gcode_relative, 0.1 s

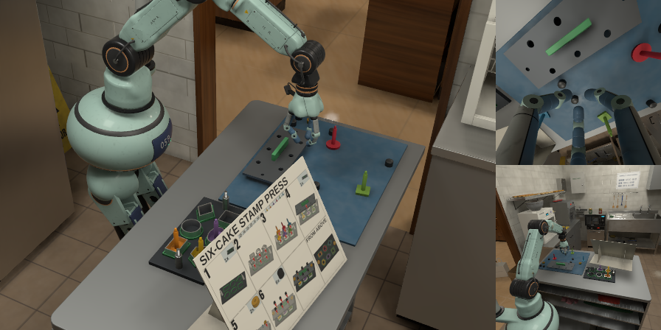R 561 -92 128, 4 -2 -100, 95 32 4, 24, tips 0 -20 146, 17 10 147, -17 10 147. Base. Camera 859 -1611 1211, -23 76 -61, 95 30 2

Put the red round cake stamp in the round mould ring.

G91 G1 X8.7 Y22.6 Z-1.1 A-0.1 B0.5 C0.7 S23.6
